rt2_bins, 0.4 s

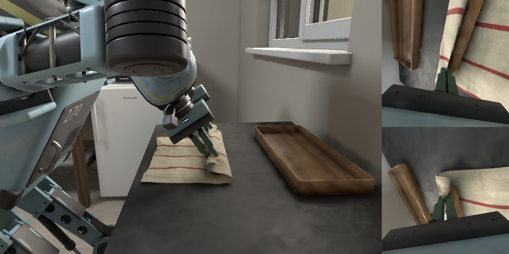R 459 -113 55, 54 0 -84, -84 0 -54, 7. L 462 116 60, 54 0 -84, -84 1 -54, 2. Base. Camera 423 -772 309, -1 96 -27, 100 1 -2

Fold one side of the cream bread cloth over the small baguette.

0 125 128 128 128 128 128 204 125 129 128 128 128 128 216 128 128 128
